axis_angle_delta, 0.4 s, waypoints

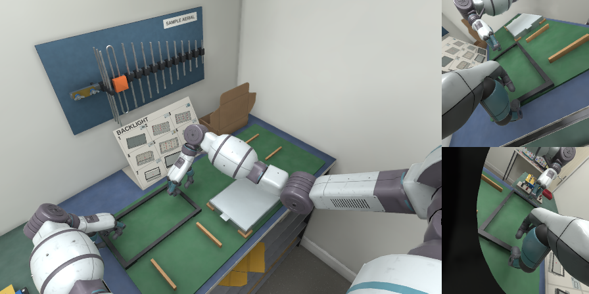R 785 31 906, 0 0 -100, 0 100 0, 12, tips 24 35 133, 26 81 135, 9 54 92. L 787 361 901, 0 0 -100, 1 100 0, 12, tips 25 -35 134, 26 -81 135, 9 -54 93. Base. Camera 162 448 1783, 52 -54 -65, -71 -70 1

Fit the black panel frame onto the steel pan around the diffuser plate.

right position: -0.4 0.2 -3.7; rotation: -0.88 -0.40 0.27 0.1; gripper: 1.2; thumb: 0.0 -0.1 -0.1; index: 0.0 -0.1 0.0; middle: -0.1 0.0 0.0
left position: -0.3 0.4 -3.6; index: 0.0 0.0 0.0; middle: 0.0 0.0 0.0
base: 0.0 0.0 0.0
